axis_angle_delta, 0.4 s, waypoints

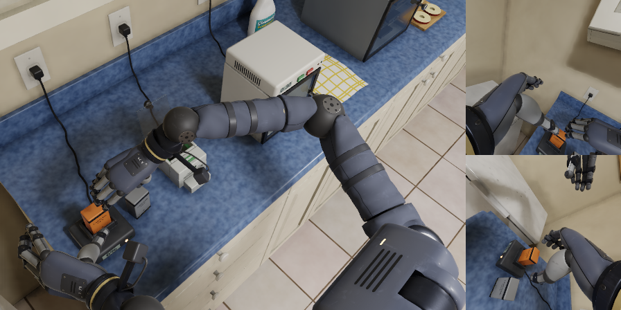R 579 77 204, 31 14 -94, -2 99 14, 74, tips 15 2 124, 21 91 125, 4 91 125, -12 92 122, -28 93 108. L 507 222 334, 77 -41 -50, -58 -78 -25, 96, tips 15 12 123, 21 -106 124, 4 -106 125, -13 -107 122, -28 -104 102. Camera 137 285 1023, 36 -46 -81, -70 -71 9

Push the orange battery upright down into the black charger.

right position: -2.6 -2.6 0.4; rotation: 1.00 0.03 -0.03 1.9; gripper: 7.4; thumb: -0.1 0.1 0.0; index: 0.0 0.1 0.0; middle: 0.0 0.0 0.0; ring: 0.0 0.0 0.0; little: 0.0 0.0 0.0
left position: 0.0 0.1 0.0; rotation: -0.34 0.23 0.91 0.1
